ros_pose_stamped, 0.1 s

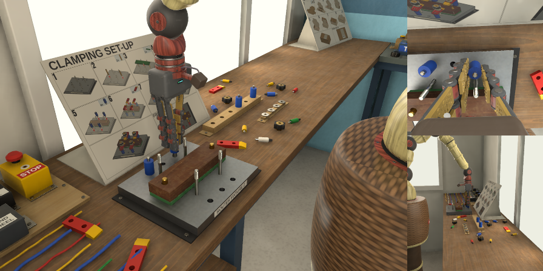R 516 171 73, 1 0 -100, 11 -99 0, 20. Base. Camera 7 630 460, 59 -65 -49, -75 -67 -1
pose: {position: {x: 0.5161, y: 0.1715, z: 0.0734}, orientation: {x: 0.999, y: 0.053, z: 0.003, w: 0.001}}
gripper: {position: 0.0199}
base: {forward: 0.0000, left: 0.0000, turn_left: 0.000}

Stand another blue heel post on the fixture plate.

pose: {position: {x: 0.5157, y: 0.1710, z: 0.0680}, orientation: {x: 0.999, y: 0.053, z: 0.002, w: -0.001}}
gripper: {position: 0.0101}
base: {forward: 0.0001, left: 0.0000, turn_left: 0.000}
